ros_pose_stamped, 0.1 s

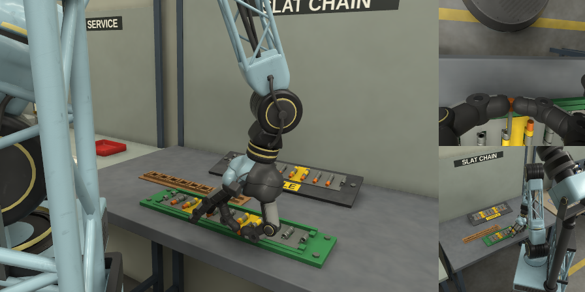R 234 -374 35, 13 17 -98, 68 70 21, 2, tips 0 -14 157, 30 98 175, 0 11 160, -30 98 175. Camera -375 -205 394, 95 -19 -26, -19 -98 2
pose: {position: {x: 0.2339, y: -0.3735, z: 0.0346}, orientation: {x: 0.371, y: 0.922, z: 0.105, w: 0.028}}
gripper: {position: 0.0019}
thumb: {thumb_x: 0.0000, thumb_y: -0.0145, thumb_z: 0.1573}
index: {index_x: 0.0303, index_y: 0.0985, index_z: 0.1754}
middle: {middle_x: 0.0000, middle_y: 0.0107, middle_z: 0.1596}
ring: {ring_x: -0.0303, ring_y: 0.0981, ring_z: 0.1754}

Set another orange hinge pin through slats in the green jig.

pose: {position: {x: 0.2324, y: -0.3741, z: 0.0248}, orientation: {x: 0.371, y: 0.923, z: 0.101, w: 0.025}}
gripper: {position: 0.0000}
thumb: {thumb_x: 0.0000, thumb_y: -0.0014, thumb_z: 0.1482}
index: {index_x: 0.0303, index_y: 0.0993, index_z: 0.1750}
middle: {middle_x: 0.0000, middle_y: -0.0111, middle_z: 0.1455}
ring: {ring_x: -0.0303, ring_y: 0.0980, ring_z: 0.1754}
